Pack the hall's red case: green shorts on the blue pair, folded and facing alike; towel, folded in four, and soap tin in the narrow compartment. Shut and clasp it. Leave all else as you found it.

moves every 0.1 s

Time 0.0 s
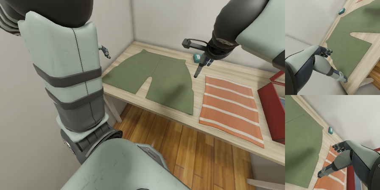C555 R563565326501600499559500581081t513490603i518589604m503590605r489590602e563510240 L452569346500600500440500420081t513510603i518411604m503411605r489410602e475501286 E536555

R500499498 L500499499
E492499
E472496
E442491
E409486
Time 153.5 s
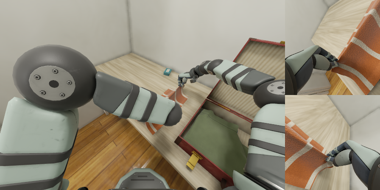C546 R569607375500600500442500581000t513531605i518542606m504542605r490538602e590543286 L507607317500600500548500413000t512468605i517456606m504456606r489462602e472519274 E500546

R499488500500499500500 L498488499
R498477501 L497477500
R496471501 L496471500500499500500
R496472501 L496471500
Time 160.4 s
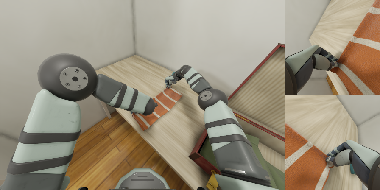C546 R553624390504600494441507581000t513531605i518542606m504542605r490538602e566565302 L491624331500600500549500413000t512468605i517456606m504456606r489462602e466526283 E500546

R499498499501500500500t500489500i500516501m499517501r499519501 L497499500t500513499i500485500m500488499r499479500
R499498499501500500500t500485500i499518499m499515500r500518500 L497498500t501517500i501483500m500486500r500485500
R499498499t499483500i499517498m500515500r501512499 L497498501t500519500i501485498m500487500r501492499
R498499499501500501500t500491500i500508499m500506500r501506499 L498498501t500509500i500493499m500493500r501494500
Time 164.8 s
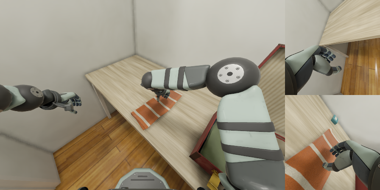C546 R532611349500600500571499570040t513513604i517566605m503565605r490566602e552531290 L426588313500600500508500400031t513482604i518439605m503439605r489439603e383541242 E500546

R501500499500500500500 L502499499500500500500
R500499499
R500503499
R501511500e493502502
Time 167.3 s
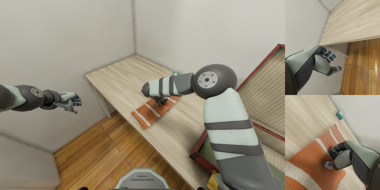C546 R532626350500600500572500569029t512517605i517559605m503558605r490556602e547536293 L426588313500600500508500400031t513482604i518439605m503439605r489439603e383541242 E500546

Rt500506499i500496500m500496500r500495500
Rt500506499i500495500m500496500r500495500
Rt500506500i500495500m500496501r500495500
Ri500495500m500496500r500495500
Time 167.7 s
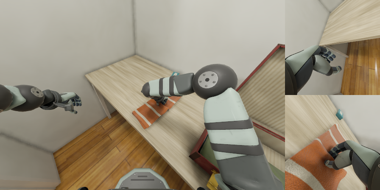C546 R532626350500600500572500569020t512522604i517555605m503554605r490551602e547536293 L426588313500600500508500400031t513482604i518439605m503439605r489439603e383541242 E500546

Rt500504500i500495500m500496500r500494500
Rt500506500i500494500m500495500r500494500
Rt500506500i500494500r500494500
Rt500507500i500494500m500495501r500494499
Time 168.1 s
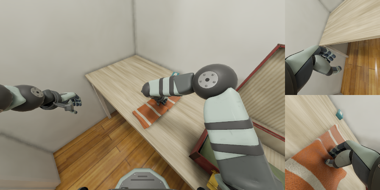C546 R532626350500600500572500569013t512524605i517550606m503550605r489544603e547536293 L426588313500600500508500400031t513482604i518439605m503439605r489439603e383541242 E500546

Rt500502499i500493499m500495500r500493499
Ri500492499m500494500
Ri500492498m500493499
Ri500492498m500494499
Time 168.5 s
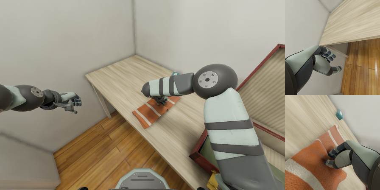C546 R532626350500600500572500569010t512522605i518544606m503545606r489539602e547536293 L426588313500600500508500400031t513482604i518439605m503439605r489439603e383541242 E500546

Rt501512498m501497499
Rt503527491i499487494m501494496
Rt505540481i498479489m501490494
Rt506543477i496476487m501488493
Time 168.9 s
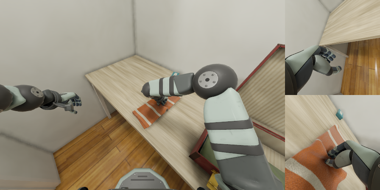C546 R532626350500600500572500569005t512525605i520542605m503544605r489539602e547536293 L426588313500600500508500400031t513482604i518439605m503439605r489439603e383541242 E500546

Ri495478488
Ri496477487m502488494
Rt507541477i497476486m503487494
R502498498
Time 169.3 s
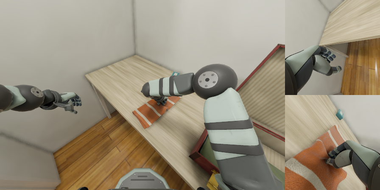C546 R532626350500600500572500569003t511526605i518541605m503543605r489539603e547536293 L426588313500600500508500400031t513482604i518439605m503439605r489439603e383541242 E500546

R501492498
R501487499t507542477m502486493
R501483499i497476486
R501477498501499500500t507542476
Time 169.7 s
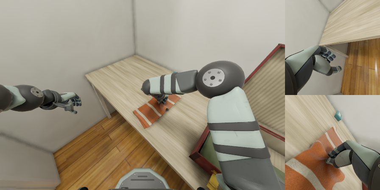C546 R532620350500600500572500570003t511527605i518541605m502543606r489540603e547533291 L426588313500600500508500400031t513482604i518439605m503439605r489439603e383541242 E500546

R502471497501498500500i496475485m502485492
R503468497500498500500
R504467498500498500500
R503467499500498500500t507542476
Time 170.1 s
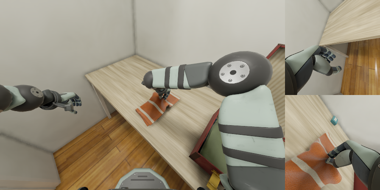C546 R533607349500600500570500571003t511527605i518541605m504543606r489539603e549526286 L426588313500600500508500400031t513482604i518439605m503439605r489439603e383541242 E500546

R503467498
R504468497501497500500
R506468495502495499500
R508468495502494498500
